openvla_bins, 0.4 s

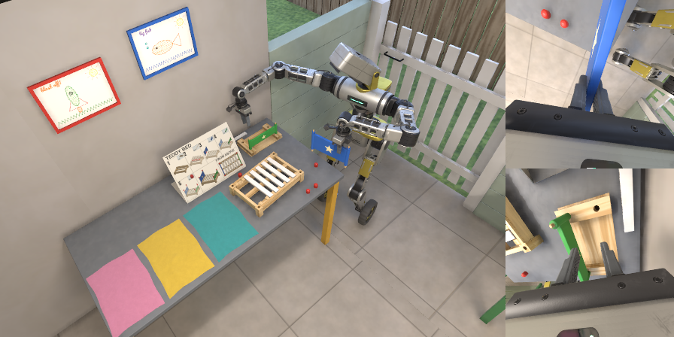R -39 -278 2173, 20 75 63, -57 -43 70, 36. L 454 -95 1848, 7 66 75, 64 -60 47, 12. Base. Camera 1606, -7 -66 -75

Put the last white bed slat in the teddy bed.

115 136 171 124 126 122 83 128 128 128 128 128 128 0 128 128 128
